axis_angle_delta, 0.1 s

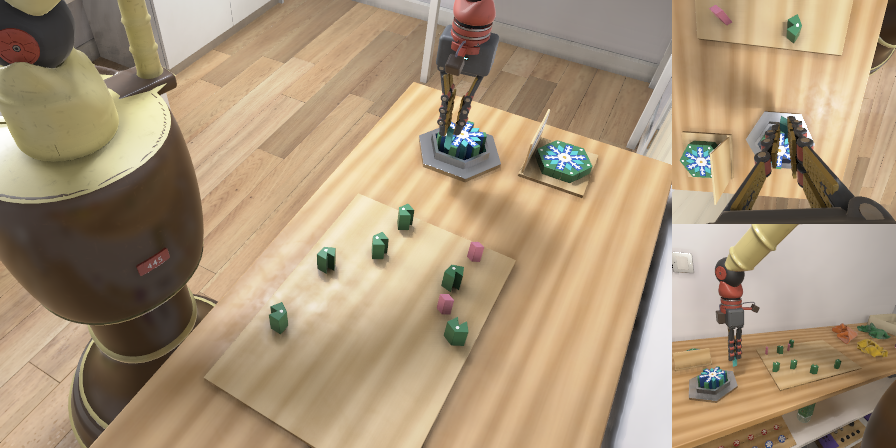R 412 554 127, 0 -1 -100, -93 -37 0, 11. Camera 855 -209 773, -47 48 -74, 71 70 1

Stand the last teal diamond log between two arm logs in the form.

position: -2.3 5.9 -0.2; rotation: 0.18 0.00 -0.98 3.8; gripper: 0.0
